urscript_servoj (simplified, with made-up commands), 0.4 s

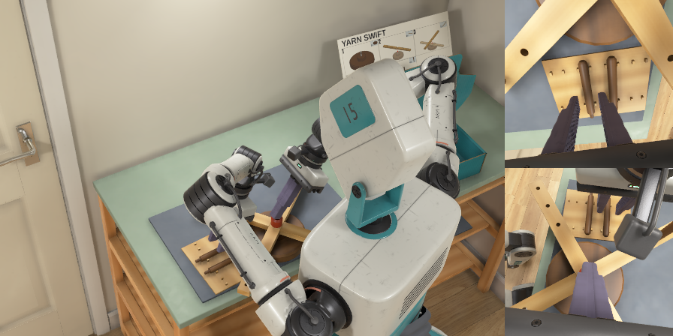R joints 121 60 -128 131 -81 42 172, 383 -127 863, 17 48 -86, 94 -33 0, 0. L joints 112 -9 -127 78 -67 74 -32, 463 9 810, 9 29 -95, -96 29 -1, 30. Torso joints 274. Base. Camera -338 911 2284, 43 -56 -71, -77 -63 3
right: servoj([2.1062, 1.0505, -2.2279, 2.2848, -1.4189, 0.7391, 3.0016])
right: rq_move(255)
left: servoj([1.9560, -0.1644, -2.2141, 1.3651, -1.1611, 1.2853, -0.5535])
left: rq_move(195)
set_torso([0.274])
set_base([0.000, 0.000, 0.0000])

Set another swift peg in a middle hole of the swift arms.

right: servoj([2.0972, 1.0444, -2.2341, 2.2801, -1.4280, 0.7341, 3.0052])
left: servoj([1.9355, -0.1780, -2.2096, 1.3420, -1.1772, 1.3099, -0.5596])
